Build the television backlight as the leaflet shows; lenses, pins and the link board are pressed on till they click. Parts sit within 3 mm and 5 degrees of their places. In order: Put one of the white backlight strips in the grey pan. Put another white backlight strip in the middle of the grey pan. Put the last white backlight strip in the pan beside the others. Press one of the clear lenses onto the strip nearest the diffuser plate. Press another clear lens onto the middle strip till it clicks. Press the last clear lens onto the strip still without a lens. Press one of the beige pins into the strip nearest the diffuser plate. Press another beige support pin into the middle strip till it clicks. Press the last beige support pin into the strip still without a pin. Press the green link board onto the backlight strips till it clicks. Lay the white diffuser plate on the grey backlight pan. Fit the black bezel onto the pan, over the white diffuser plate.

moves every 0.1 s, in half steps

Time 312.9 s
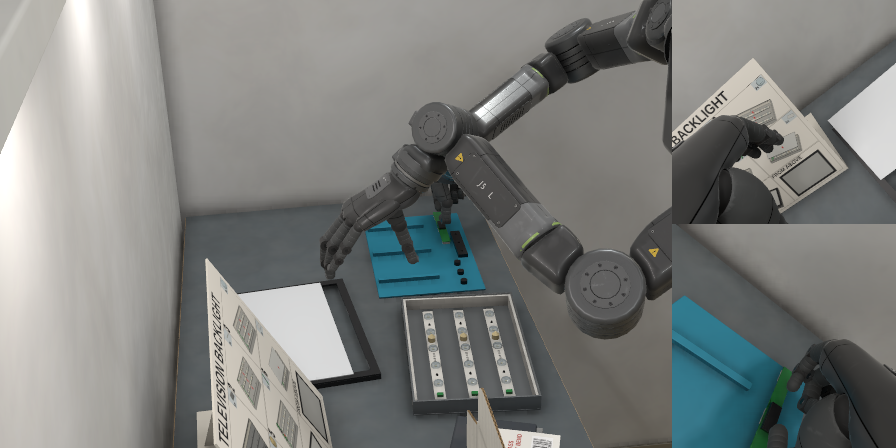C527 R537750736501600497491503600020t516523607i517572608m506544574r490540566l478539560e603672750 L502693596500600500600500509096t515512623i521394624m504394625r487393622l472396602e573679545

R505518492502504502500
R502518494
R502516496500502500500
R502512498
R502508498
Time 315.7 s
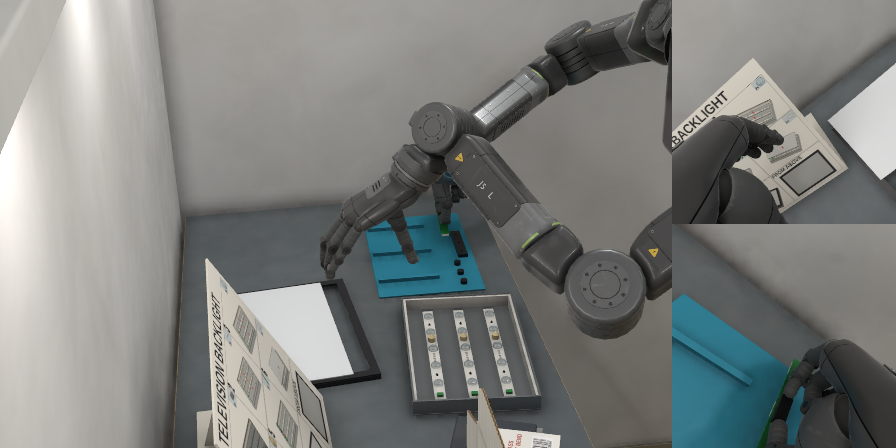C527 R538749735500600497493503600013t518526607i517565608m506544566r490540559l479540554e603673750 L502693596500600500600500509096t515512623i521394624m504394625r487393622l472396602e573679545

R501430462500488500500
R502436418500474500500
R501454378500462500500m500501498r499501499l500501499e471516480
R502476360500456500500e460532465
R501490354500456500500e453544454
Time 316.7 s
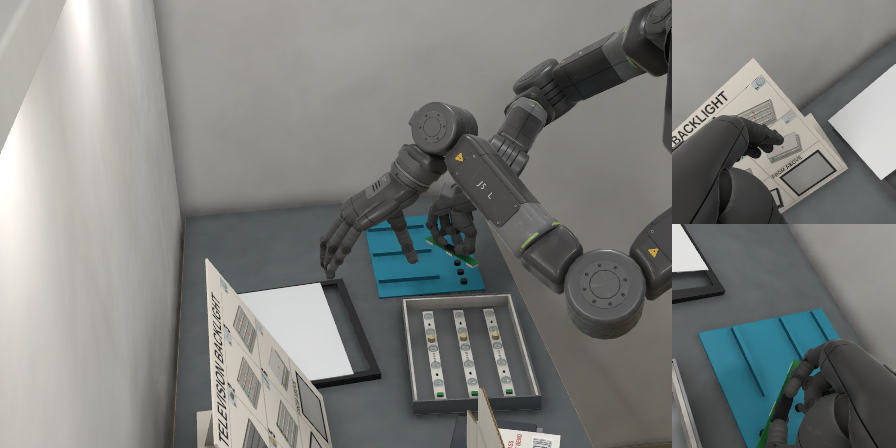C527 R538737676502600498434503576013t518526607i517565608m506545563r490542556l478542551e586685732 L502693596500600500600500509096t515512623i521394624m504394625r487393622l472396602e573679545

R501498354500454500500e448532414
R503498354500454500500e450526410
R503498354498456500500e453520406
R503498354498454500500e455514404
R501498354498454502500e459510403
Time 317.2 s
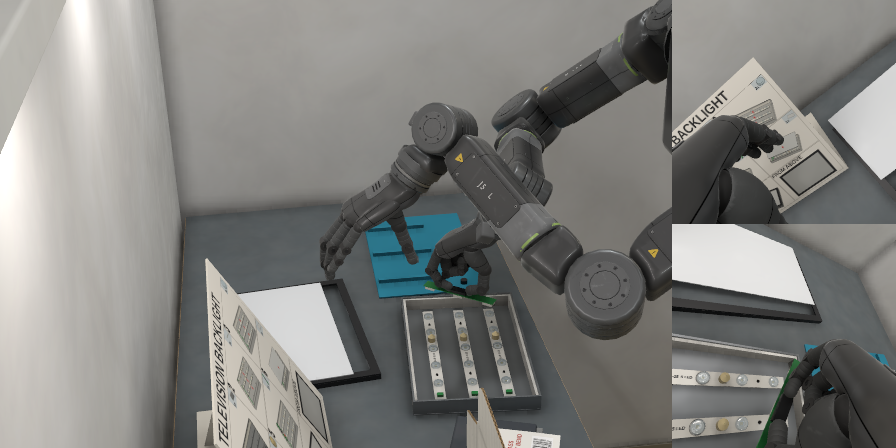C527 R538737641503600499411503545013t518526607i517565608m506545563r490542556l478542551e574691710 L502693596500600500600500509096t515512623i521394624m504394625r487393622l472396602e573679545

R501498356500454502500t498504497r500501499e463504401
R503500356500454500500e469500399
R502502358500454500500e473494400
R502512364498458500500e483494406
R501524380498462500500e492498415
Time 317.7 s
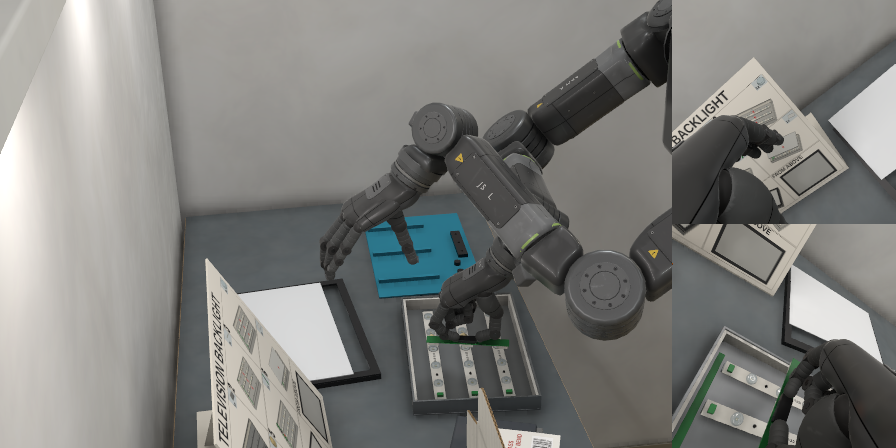C527 R538739607503600501401503510013t517526607i517565608m506545563r490543555l478542551e566691686 L502693596500600500600500509096t515512623i521394624m504394625r487393622l472396602e573679545

R502540412498472500500e503506438
R502550452498484502500e508512467
R503544486
R502524500
hold
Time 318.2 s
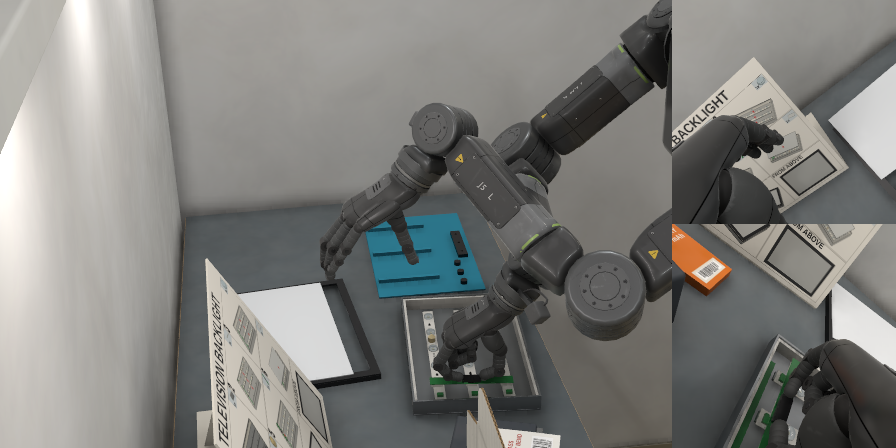C527 R538747598502600500400502500013t517526607i517565608m506545563r490543555l478542551e568693677 L502693596500600500600500509096t515512623i521394624m504394625r487393622l472396602e573679545

R502500502500500500500
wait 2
R502500502
R504504500498498498500
R506506500
R506506500
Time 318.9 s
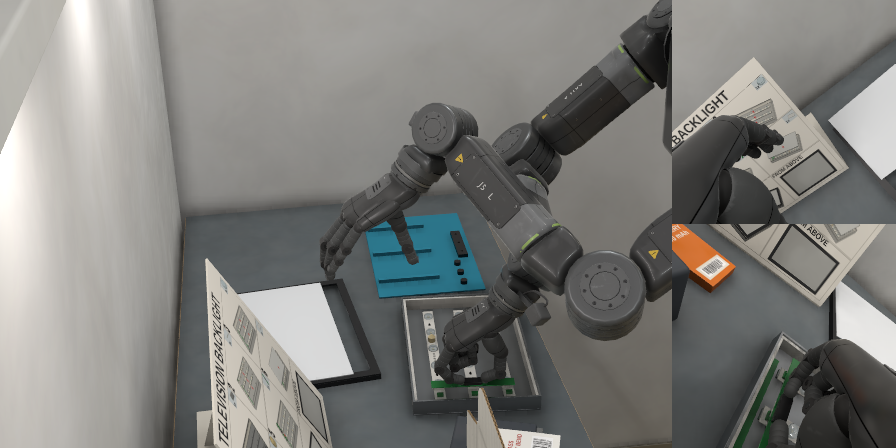C527 R538749597504600500400504499013t517526607i517565608m506545563r490543555l478542551e568693677 L502693596500600500600500509096t515512623i521394624m504394625r487393622l472396602e573679545

R506506502500498500500
R506508502
R504508502
R502508500
R502508500
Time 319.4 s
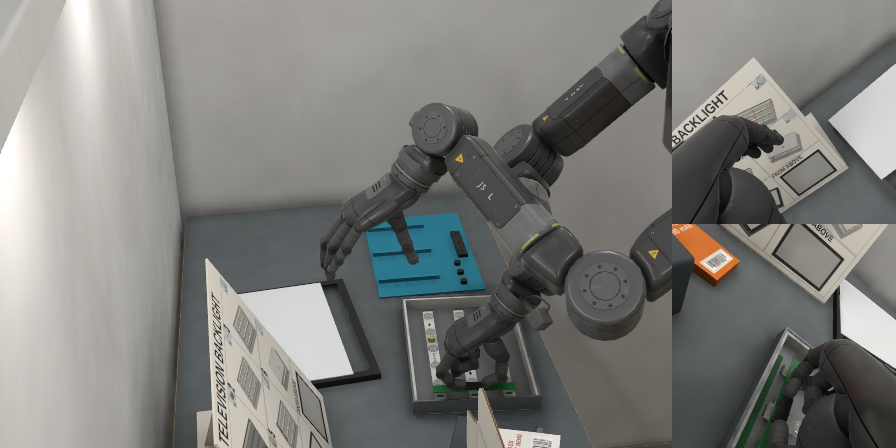C527 R539751598504600500400504498013t517526607i517565608m506545563r490543555l478542551e569694677 L502693596500600500600500509096t515512623i521394624m504394625r487393622l472396602e573679545

R502508500
R502508502
R502508504
R502510504
R502512504
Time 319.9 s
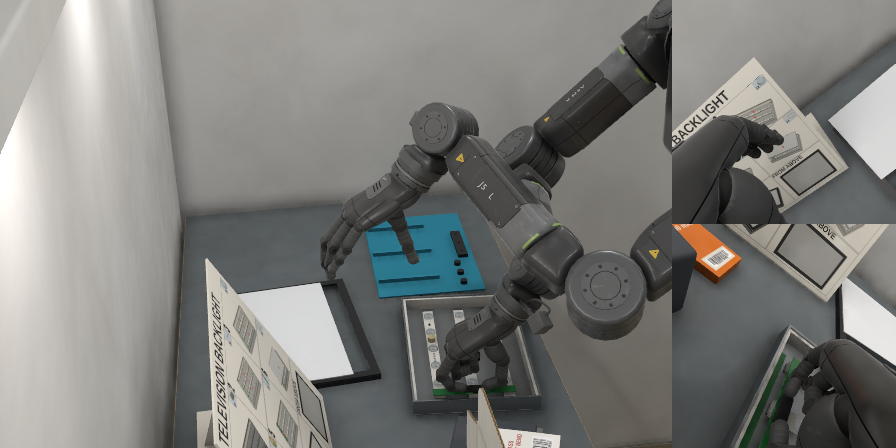C527 R539752598503600500400503498013t517526606i517565608m506545563r490543555l478542551e569694677 L502692596500600500600500509096t515512623i521394624m504394625r487393622l472396602e573679545

R502516506
R504520506
R503522508
R503524508
R503526508t500505498
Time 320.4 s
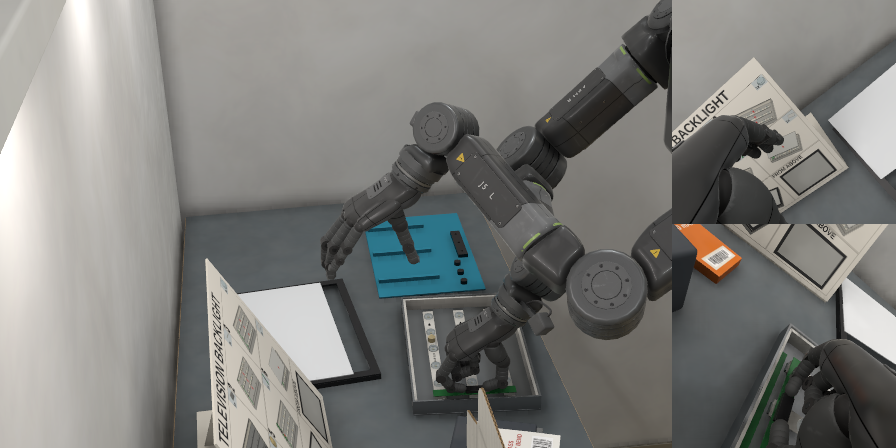C527 R539753598502600499400502498014t517526606i518565606m506545563r490543555l478542551e570695678 L503692596500600500600500509096t515512623i521394624m504394625r487393622l472396602e573679545

R503530510
R503532510
R503534510
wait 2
R503516510t500502499i500495499
R503500510t500500501i500499500
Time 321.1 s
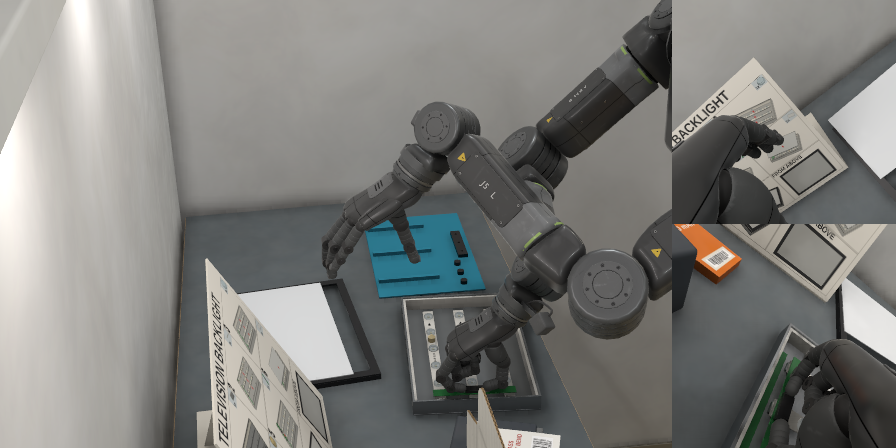C527 R539753598502600498400502497014t517527606i518566606m506545563r490543555l478542551e570695678 L503692596500600500600500509096t515512623i521394624m504394625r487393622l472396602e573679545

R503498510t500499500i500501500e494492504
R503498510t500498500i500502500e494492504
Rt499497500i500503500e496496502
Rt499496500i499503500
Rt499495500i499507501m500499504r500498504l500499503
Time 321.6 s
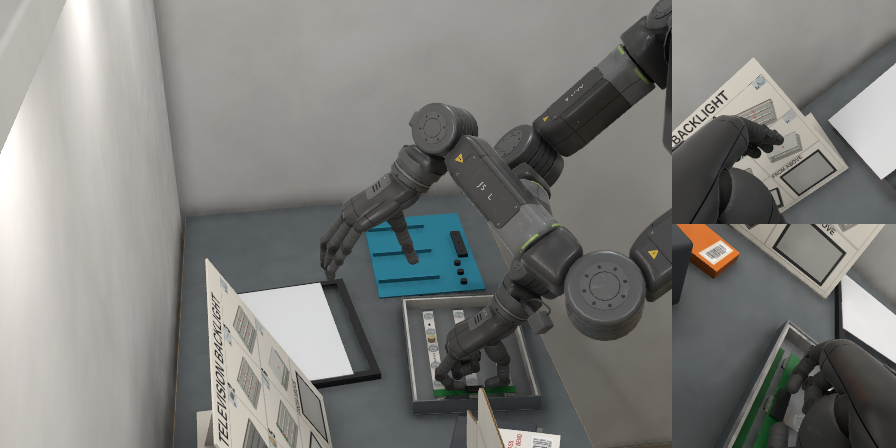C527 R539753599504600500400504498018t517523606i517569606m506545563r490543555l478542551e569694678 L502693596500600500600500509096t515512623i521394624m504394625r487393622l472396602e573680545

R500496500i499507502m500498507r500499503
R500492500i499507502m500498507r500498506l501498506
R500486500i499506502m500500506r500499504l500499503
R502482502i499503501m500501504l500500503
R502476502i500499500m500501503r500500502l500500502
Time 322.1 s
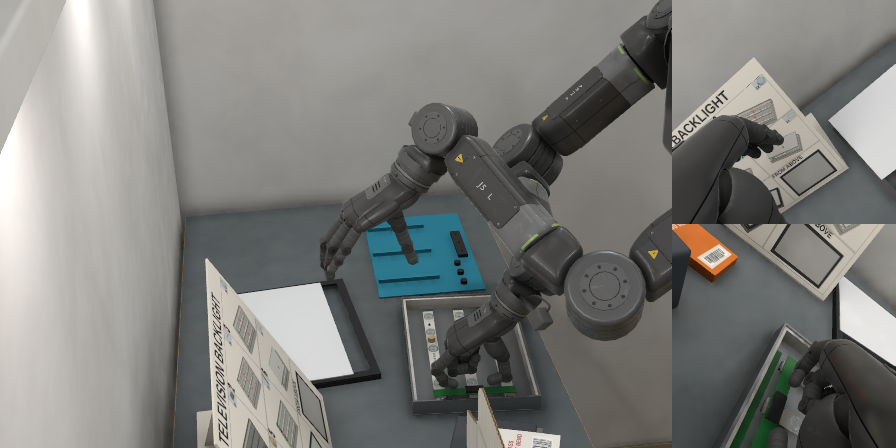C527 R539751599504600500400504498026t516520606i516578608m506543572r490541562l478540556e569694679 L502693596500600500600500509096t515512623i521394624m504394625r487393622l472396602e573679545

R502474500i500497499r500500502
R502466500m500500501r500500502
R502446500r500500502l501500501
R500422500i500499500r500500502
R500420500e478470498
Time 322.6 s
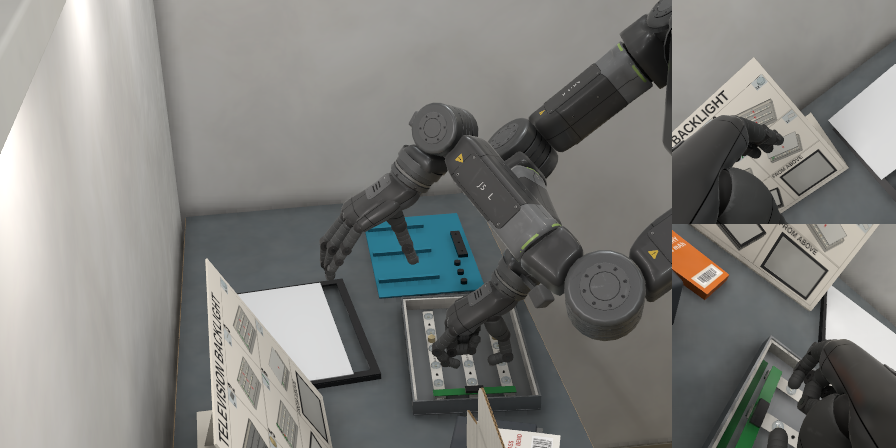C527 R539742599504600500400504498024t516520606i516575607m506543574r490541565l478540558e566691679 L502693596500600500600500509096t515512623i521394624m504394625r487393622l472396602e573680545

R502434502l500499501e480472499
R502460502
hold
hold
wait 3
R504500502
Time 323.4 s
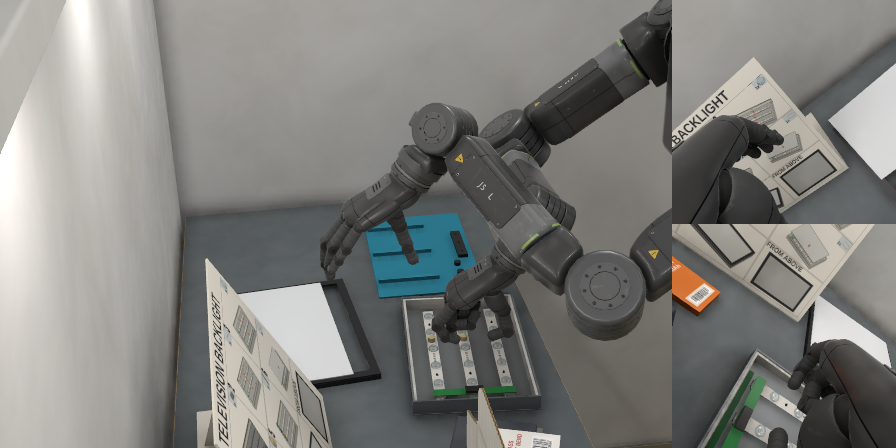C527 R539732599504600500400504498024t516520606i516574607m506543574r490541566l478539560e564687679 L502693596500600500600500509096t515512623i521394624m504394625r487393622l472396602e573679545

hold
hold
hold
R524500504500492500500 L518506501
R548502504502484500500 L534516501
R574504505504476500500 L550526500502500502500
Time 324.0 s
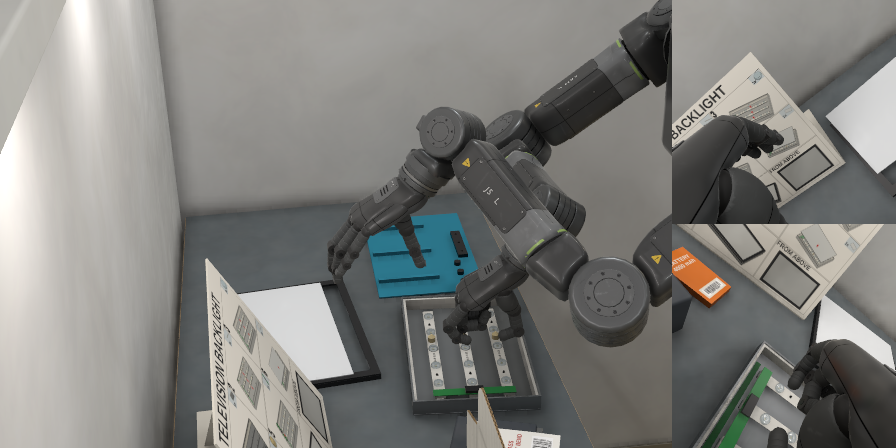C527 R543732599504600501400504493024t516520606i516574607m506543574r490541566l478539560e565688680 L505694596500600500600500509096t515512623i521394624m504394625r487393622l472396602e575681544

R588502506504472502500 L560530498
R596504507504468502500e507508515 L568536497
R596504507504466500500e503504512 L570538497502500500500
R584504506504466500500 L570540497
R570504507504468500500 L570540497502500500500
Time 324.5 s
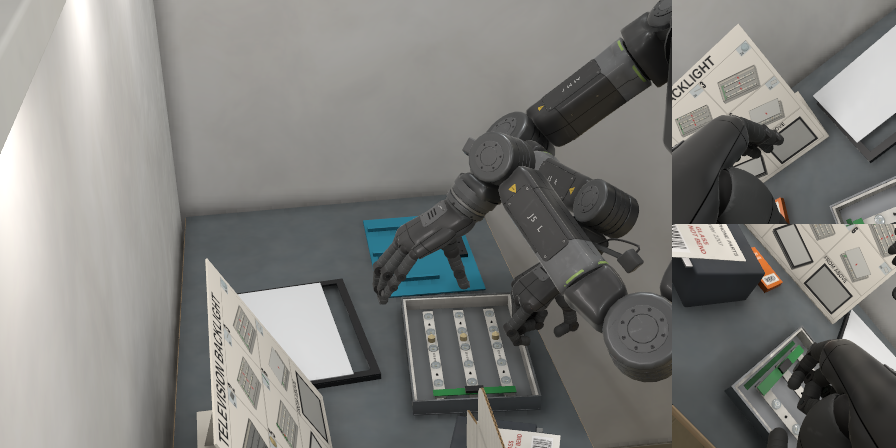C527 R566734601501600505406503465024t516520606i516574607m506543574r490541566l478539560e566690683 L522704595498600502600501509096t515512623i521394624m504394625r487393622l472396602e585690537

R552504504504468502500 L566546497502500502500
R538504503504466502500 L561554494504500502500
R522504500504466502500 L543562491504500502500
R510504499504466502500 L523568486504500502500e552522470
R496504498504468502500 L497572484504500502500e540514475
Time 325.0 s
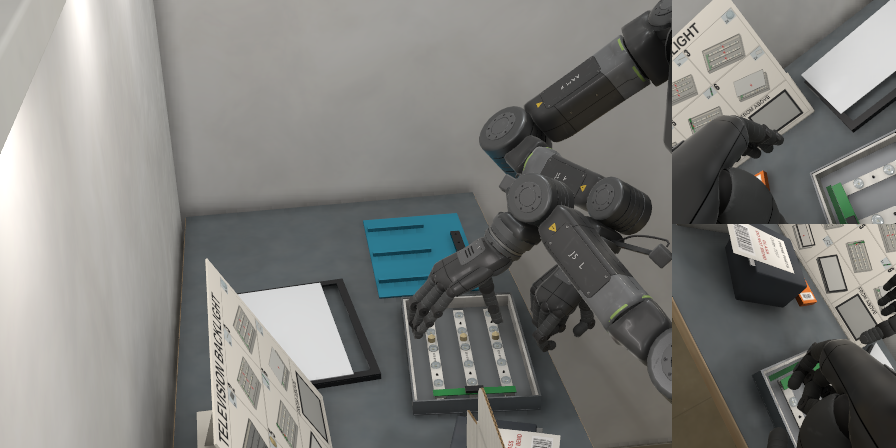C527 R572735601497600508420503441024t516520606i516574607m506543574r490541566l478539560e565689686 L532718592496600505599503510096t515512623i521394624m504394625r487393622l472396602e598698531

R486504497502468502500e481470519 L475570482504500502500
R476504496502468502500 L461562483504500502500
R468504498502468504500 L457552485
R466504498502470504500 L459544485502500502500
R468502496500474502500 L463536489
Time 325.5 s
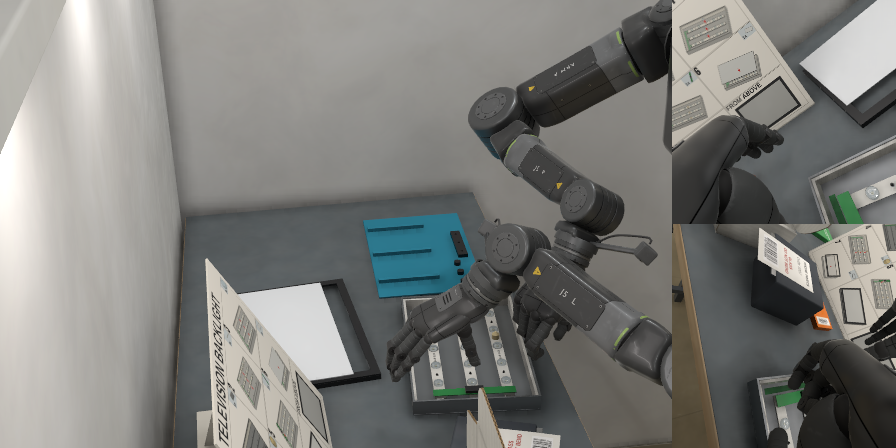C527 R566736600492599509436502423024t516520606i516574607m506543574r490541566l478539560e561682690 L524732589495600507599504509096t515512623i521394624m504394625r487393622l472396602e602700529

R474502498500478502500 L473528492502500502500
R480500499500484502500 L478520494502500502500
L488512495
R498498500
R502498502500500500500 L502498500
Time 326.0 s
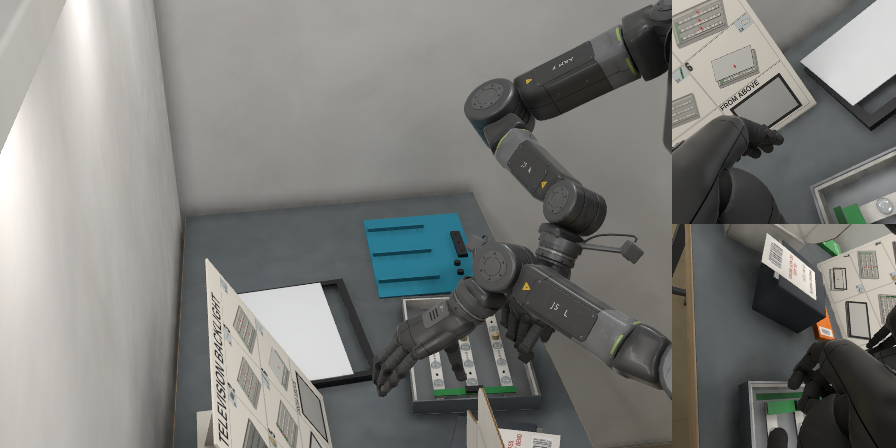C527 R562737599490599508445502416024t516520606i516574607m506543574r490541566l478539560e559679692 L519737587495600508599505509096t515512623i521394624m504394625r487393622l472396602e602700530

hold
hold
hold
hold
L502496504
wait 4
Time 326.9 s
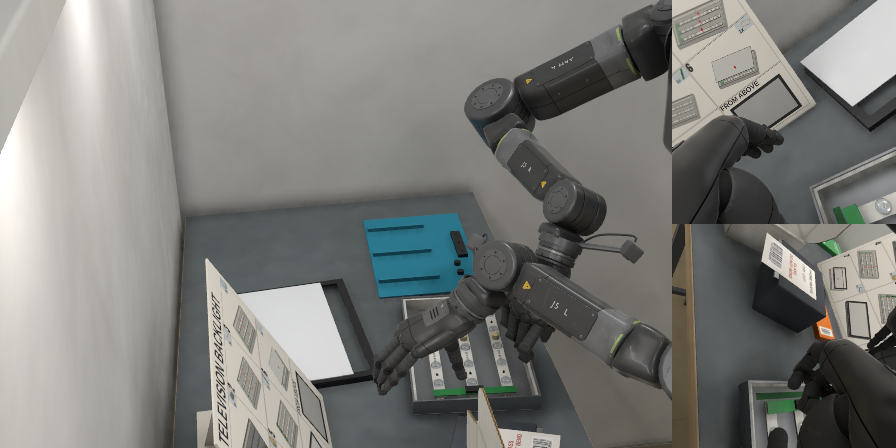C527 R562737600491599508445502416024t516520606i516574607m506543574r490541566l478539560e559679692 L519737587494600508599505509096t515512623i521394624m504394625r487393622l472396602e602700530

Lt517491502i501493497m500497500
Lt548461497i502480490m500484497r499493498l499498499
Lt558431479i504471482m500471491r498479491l496494496
Lt535413459i505470476m500463482r497474486l492488490
Lt497423456m500472481r496474481l491486488
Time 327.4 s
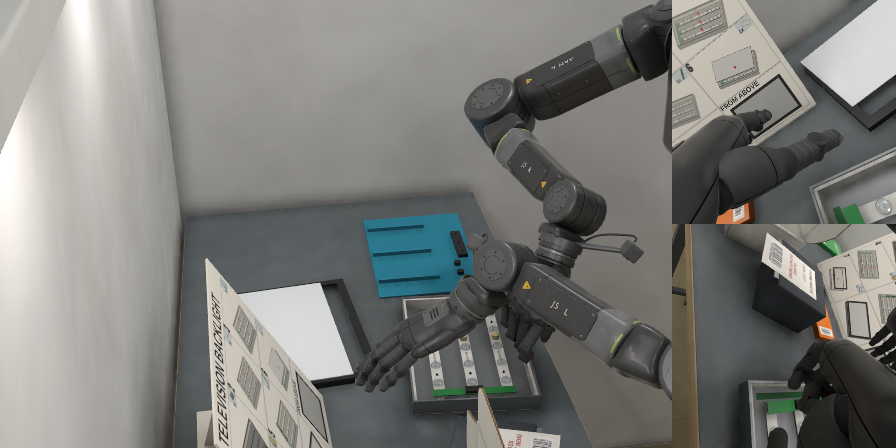C527 R562737599491599508445502416024t516520606i516574607m506543574r490541566l478539560e559679692 L519737587494600508599505510055t580430594i526363604m504357612r485369610l466388597e602700530

Lt481453472l492487487
Lt483482491i500497496m501494494r499494495l496495495
Lt491497501i497507507m500505505r500501501l498498497
Lt494512509i491537523m499542522r501523516l500508507
Lt489527512i492569525m500589509r504574513l506542517
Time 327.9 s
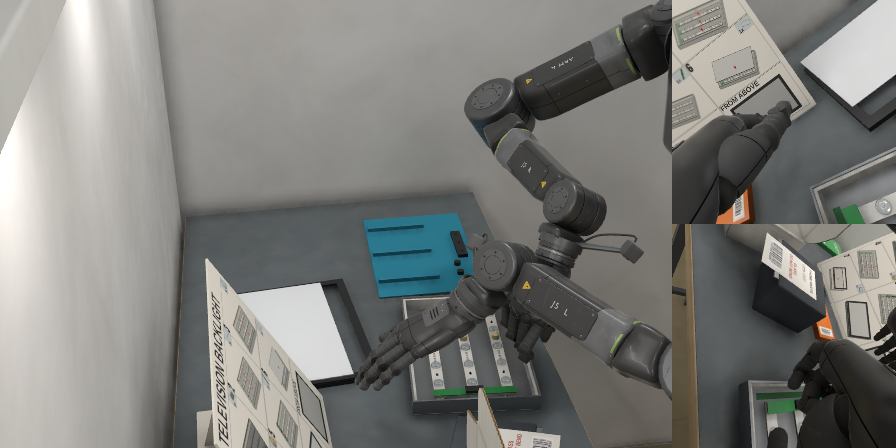C527 R562737599491599508445502416024t516520606i516574607m506543574r490541566l478539560e559679692 L519736587494600508599505509010t556406584i520384620m503377622r484375613l461385594e602700530

Lt478539507i496577513m502593469r506594477l514574498
Lt469541495i499550501m503559453r506568449l515568465
Lt477529492i499521497r502524455l504536459
L502496500t487517496i500505499m501503489r501503481l505506474
Lt494506497i500503499m500501494r500500494
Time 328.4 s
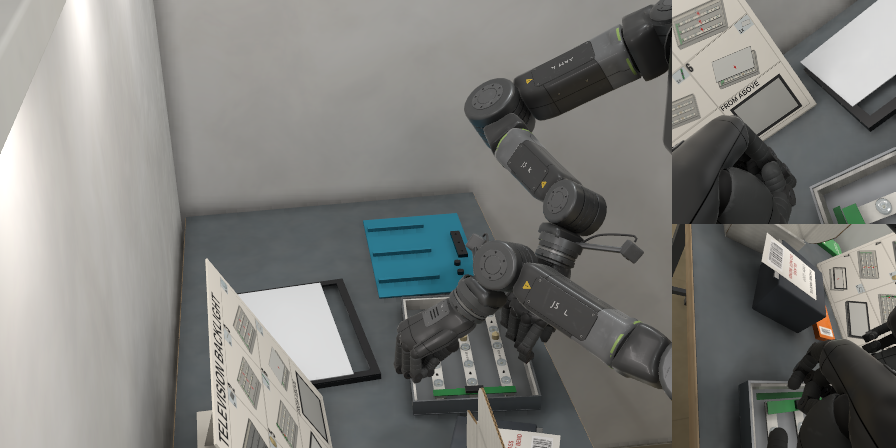C527 R562737599491599508445502416024t516520606i516574607m506543574r490541566l478539560e559679692 L519736587494600508599505510000t523454582i517447626m506457578r490460568l477461562e602700530

Ri500500501 Lt498502498i500503499m500500496l501500496
Rt501498504i499503506 Lt498501498i500504499m500500497r500500499l501500498
Rt501490513i498513514 L502498502
Rt502480517i498524515 Lt499501500
Rt500473511i500525508
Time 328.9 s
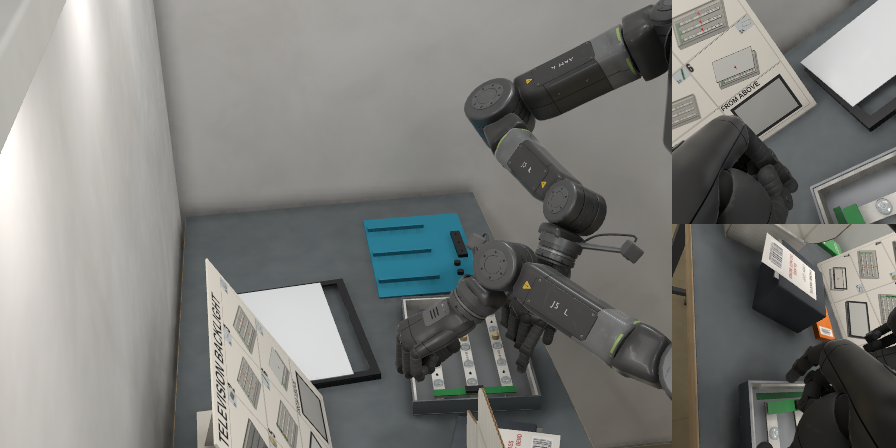C527 R562737599491599508445502416050t518504622i514596624m506543574r490541566l478539560e559679692 L519736587494600508599505509000t521456580i517452625m506457574r490460566l478461560e602700530

Rt500480504
Rt498490500i501506499
Rt498496499
hold
hold
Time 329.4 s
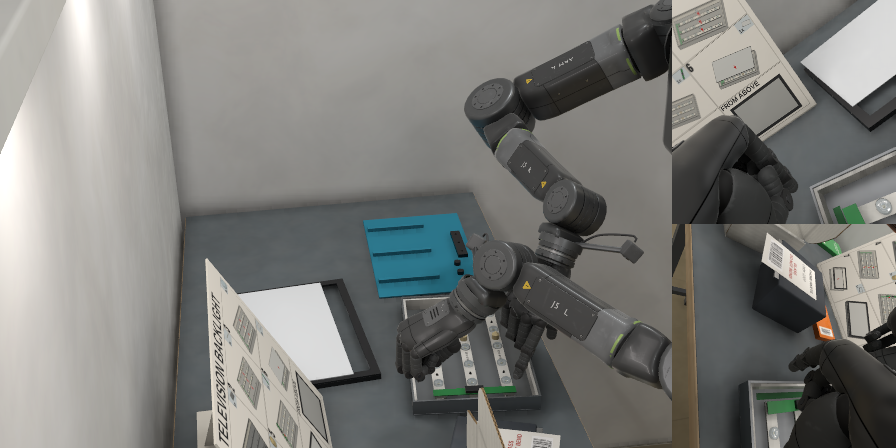C527 R562737599491599508445502416071t515488623i515606623m506543574r490541566l478539560e559679692 L519736587494600508599505509000t521456580i517452625m506457574r490460566l478461560e602700530

hold
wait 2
B504497497
B512490492
B523480484
B533471477
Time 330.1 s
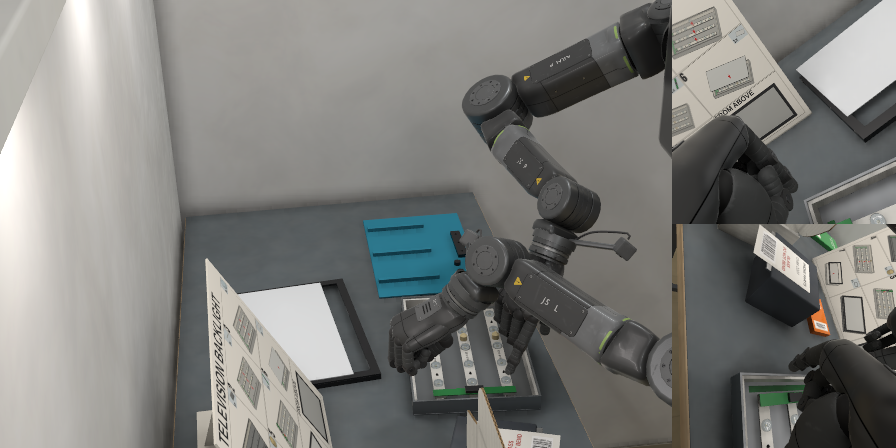C527 R558736604490599509443502418071t515488623i515606623m506543574r490541566l478539560e556679698 L515736592494599509600505507000t521456580i517452625m506457574r490460566l478461560e595700534

B541464472
B545461469
B547459467
B546459468
B541463471
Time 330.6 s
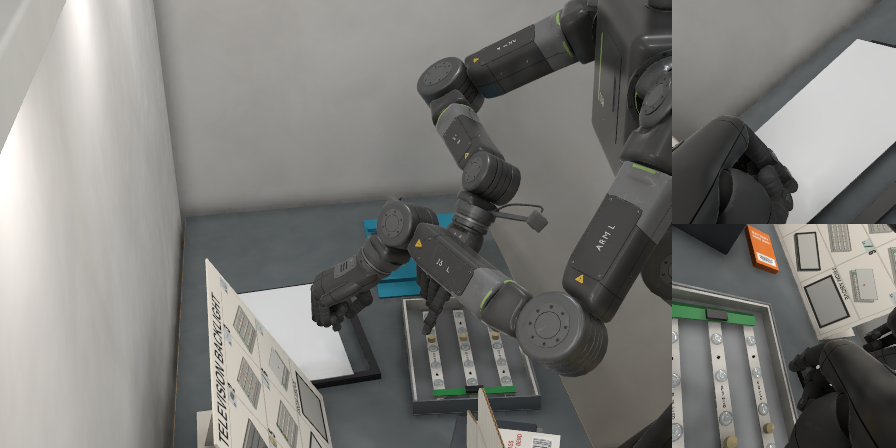C527 R530737633492599510434502425071t515488623i515606623m506543574r490541566l478539560e540679725 L486737627496600509600505496000t521456580i517452625m506457574r490460566l478461560e560700558

B535469475
B526477481
B517486488
hold
R505498492
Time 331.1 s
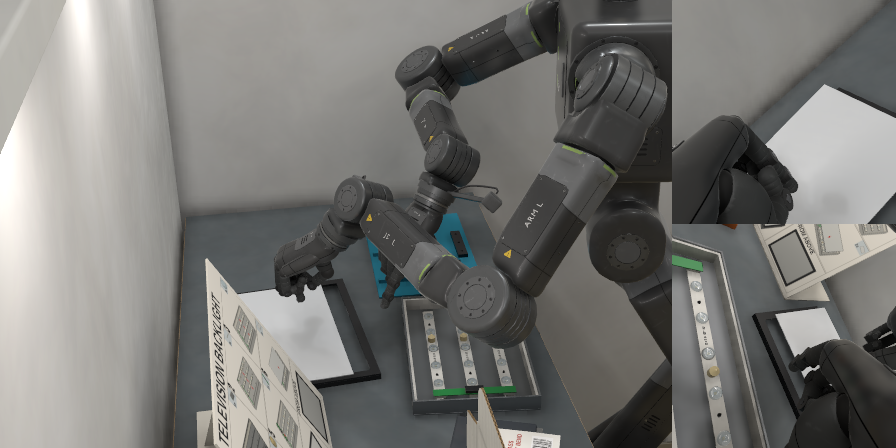C527 R518737650493599510430502429071t515488623i515606623m506543574r490541566l478539560e534679740 L473737646496600509599505490000t521456580i517452625m506457574r490460566l478461560e544700572

hold
hold
hold
hold
hold
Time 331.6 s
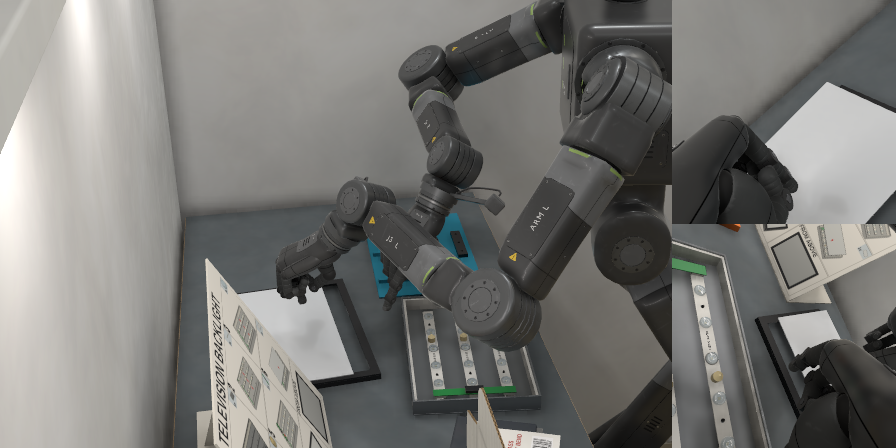C527 R518737648492599510430502429071t515488623i515606623m506543574r490541566l478539560e534679740 L474736645496600509599505490000t521456580i517452625m506457574r490460566l478461560e544700572

hold
hold
hold
hold
hold
hold
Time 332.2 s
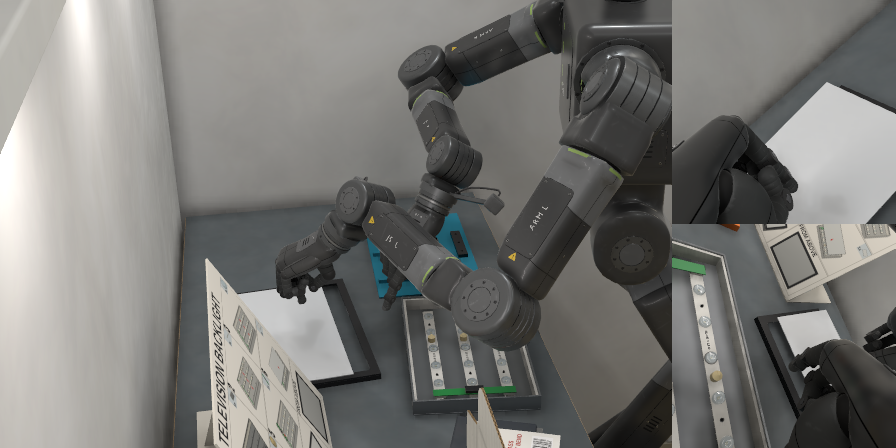C527 R518737648492599510430502429071t515488623i515606623m506543574r490541566l478539560e534679740 L474736645496600509599505490000t521456580i517452625m506457574r490460566l478461560e544700572

R494498502500492502500 L492498499
R486498501502484502500 L482498497502500500500
R478498502502476502500 L470498496
R472498502502470504500 L466498494504500502500
R470498504502466504500 L460496493
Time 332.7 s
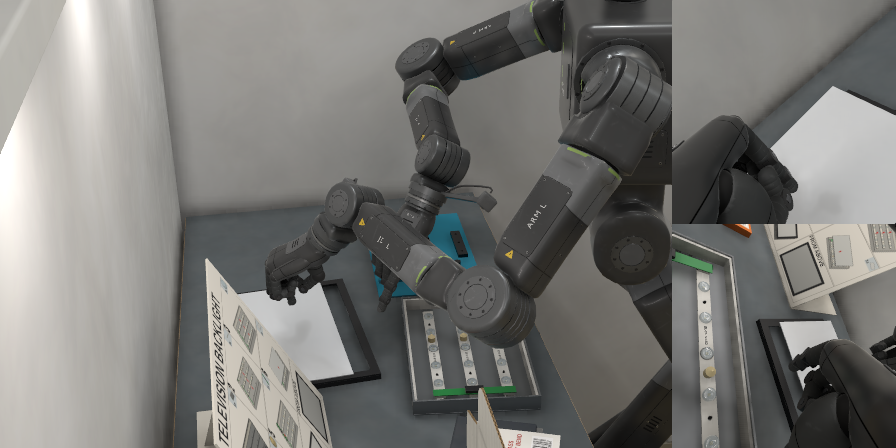C527 R514737648489599510441502419071t515488623i515606623m506543574r490541566l478539560e532675742 L468736644496599510599505490000t521456580i517452625m506457574r490460566l478461560e542699573

R470498504502466504500 L456498493504500502500
R472498504502466504500 L452496492504500502500
R472498504500466504500 L451496490504500502500
R470498504500466504500e484456501 L451498490504500502500
R470498504500468504500e482452497 L451498490504500502500
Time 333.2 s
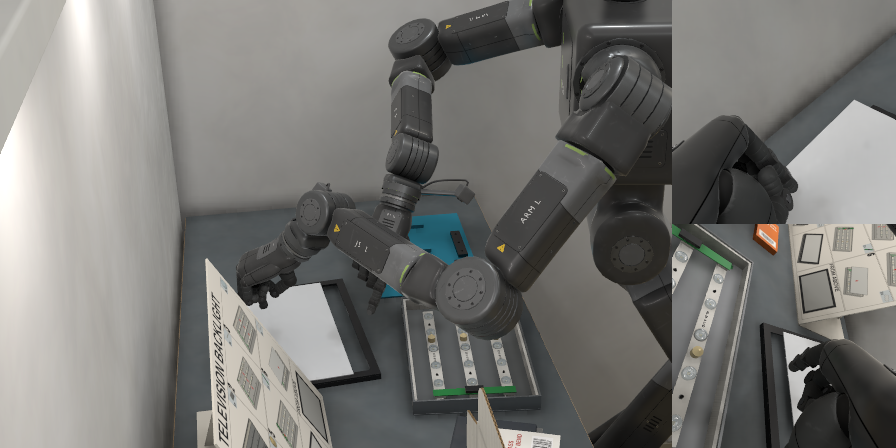C527 R506737649483598507466501406071t515488623i515606623m506543574r490541566l478539560e529666743 L457736642495599514599507490000t521456580i517452625m506457574r490460566l478461560e538697575

R470498502500468504500 L451500490504500504500
R470500502500466504500 L451500490504500504500
R470500502500466504500 L456502493504500502500
R470500504500466504500 L458500493504500502500
R469502506500468504500 L462502493504500502500
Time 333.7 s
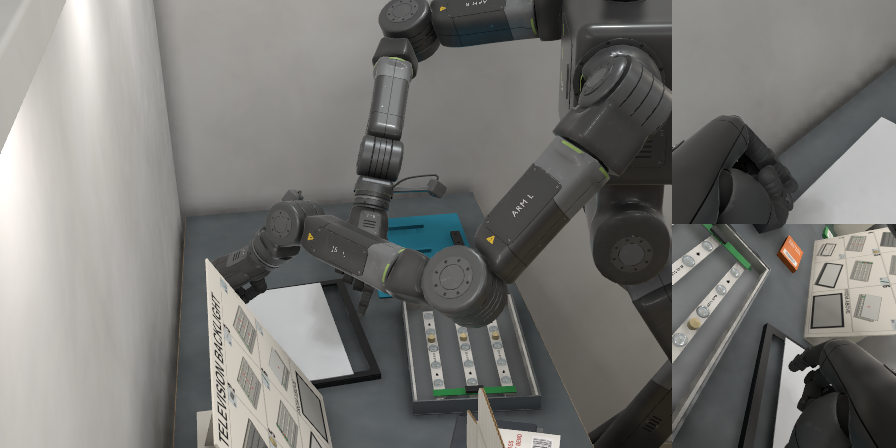C527 R499737649479598503491501400071t515488623i515606623m506543574r490541566l478539560e524653739 L446737640493598516599508490000t521456580i517452625m506457574r490460566l478461560e534694579

R470502504500468506500 L466504494
R472504504500470506500 L474508496502500502500
R478506502498472504500 L480510497502500502500
R486514503498478502500 L490514497
R492520503500486502500 L496512500
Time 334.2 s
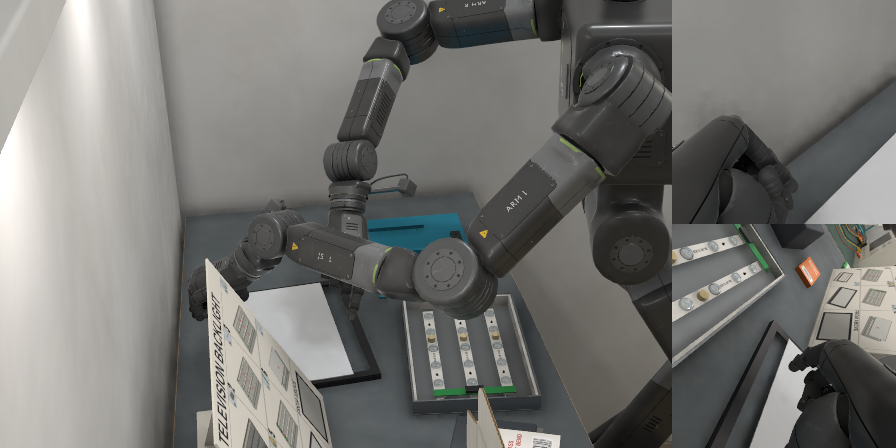C527 R491739649476597496516500401071t515488623i515606623m506543574r490541566l478539560e524656738 L438740638492598518599510490000t521456580i517452625m506457574r490460566l478461560e531693582

R496514502 L502508502
R500506500500498500500
hold
hold
hold
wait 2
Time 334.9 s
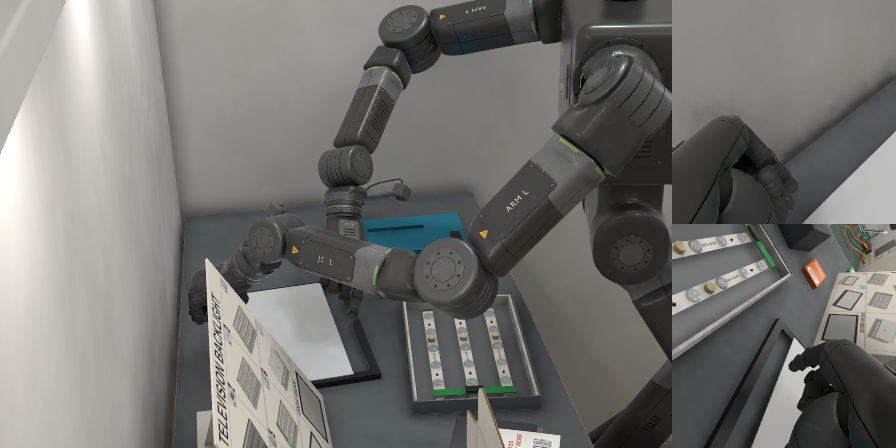C527 R490741650476597495520500402071t515488623i515606623m506543574r490541566l478539560e525659737 L438741638492598519599510490000t521456580i517452625m506457574r490460566l478461560e532693582

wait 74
R502520502e502514494 L500518498
R502540502498500500500e507530492 L500536498
R502546502 L500542498
R502532502 L502530500
R502522500 L502520500
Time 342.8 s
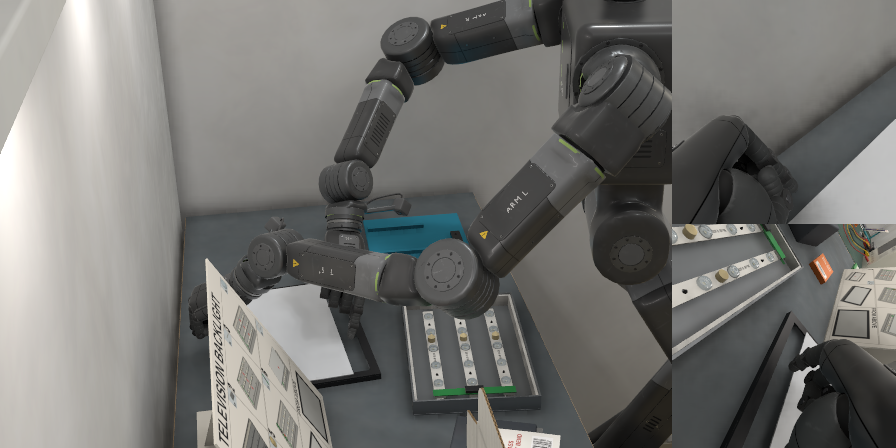C527 R490749650476597494520499402071t515488623i515606623m506543574r490541566l478539560e526664736 L438748638492598519599510490000t521456580i517452625m506457574r490460566l478461560e532695584

R502518500 L504518500
R500514500 L504514500
R498512500 L504512502
R496508500 L508506503
R494502500 L512502503
